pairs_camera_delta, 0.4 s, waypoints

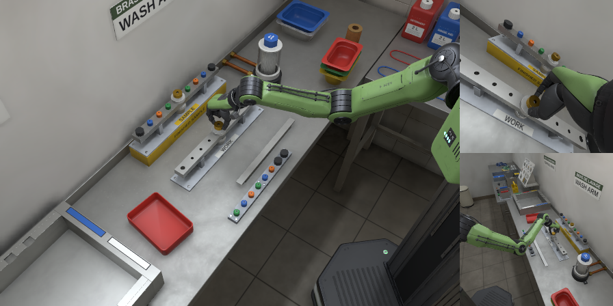R -37 -97 1461, -1 62 79, -83 -44 34, 15, tips 15 25 125, 16 66 125, 6 45 69, -10 42 61. Base. Camera 1183, 1 -62 -79

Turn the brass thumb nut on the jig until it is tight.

position x=+0 y=+0 z=-1 rotation rx=+0.0 ry=+0.1 rz=+0.0 grip=+7 thumb thumb_x=+1 thumb_y=-4 thumb_z=+0 index index_x=+0 index_y=+6 index_z=+0 middle middle_x=+0 middle_y=+0 middle_z=-1 ring ring_x=+0 ring_y=+0 ring_z=+0 | base forward=+0 left=+0 turn_left=+0.0
